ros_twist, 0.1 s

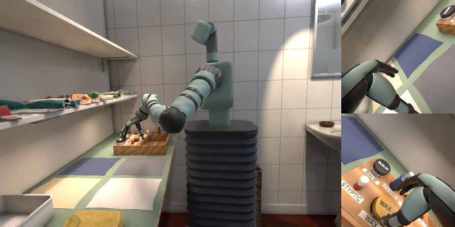R 528 -131 123, 0 0 -100, 99 10 0, 58, tips 13 4 105, 18 75 106, 3 75 106. L 398 232 183, 0 0 -100, -100 -10 0, 81, tips 13 10 103, 18 -89 104, 3 -90 105. Base. Camera 14 1196 438, 19 -97 -14, -98 -19 -4

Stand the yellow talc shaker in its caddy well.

right_twist: {linear: {x: -0.012, y: -0.108, z: 0.100}, angular: {x: 0.00, y: 0.00, z: -0.13}}
right_gripper: {position: 0.058}
right_thumb: {thumb_x: 0.000, thumb_y: 0.000, thumb_z: 0.000}
right_index: {index_x: 0.000, index_y: 0.000, index_z: 0.000}
right_middle: {middle_x: 0.000, middle_y: 0.000, middle_z: 0.000}
left_twist: {linear: {x: 0.000, y: 0.000, z: 0.000}, angular: {x: 0.00, y: 0.00, z: 0.00}}
left_gripper: {position: 0.081}
left_thumb: {thumb_x: 0.000, thumb_y: 0.000, thumb_z: 0.000}
left_index: {index_x: 0.000, index_y: 0.000, index_z: 0.000}
left_middle: {middle_x: 0.000, middle_y: 0.000, middle_z: 0.000}
cmd_vel: {linear: {x: 0.000, y: 0.000}, angular: {z: 0.00}}
